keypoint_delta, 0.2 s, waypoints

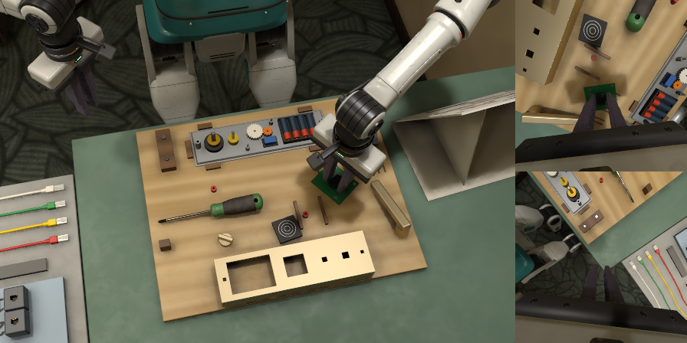R -287 946 612, 0 100 0, -54 0 -84, 14. L 183 1076 525, -1 100 4, -74 -3 67, 25. Base. Camera 1904, 2 89 45, 100 -3 0

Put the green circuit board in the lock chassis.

R501500500499501499500500499 L500499500513501489487500512 B499500500
